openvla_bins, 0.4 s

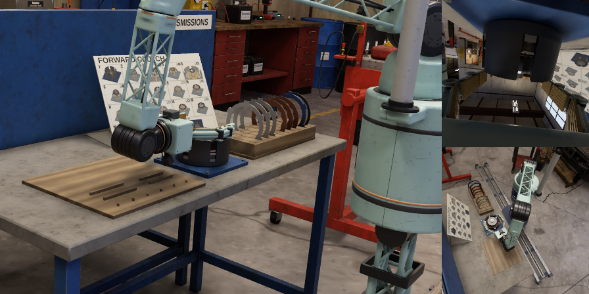R -41 -68 1826, 51 -16 84, -86 -21 48, 156. Camera 535, 8 -96 -27

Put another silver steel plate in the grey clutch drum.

145 105 144 86 120 155 226
